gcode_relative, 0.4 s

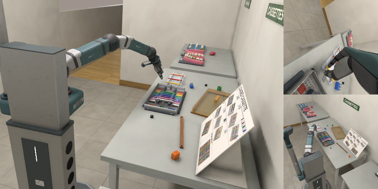R 732 -426 70, -4 -47 -88, 100 5 -7, 4, tips 15 33 124, 15 60 126, 7 43 74. Base. Camera -914 -617 656, 90 18 -41, 23 -97 7

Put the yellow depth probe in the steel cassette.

G91 G1 X-0.2 Y-0.5 Z-0.1 A0.0 B0.0 C0.0 S3.4
M100 (base) 84.7 -4.0 -5.7
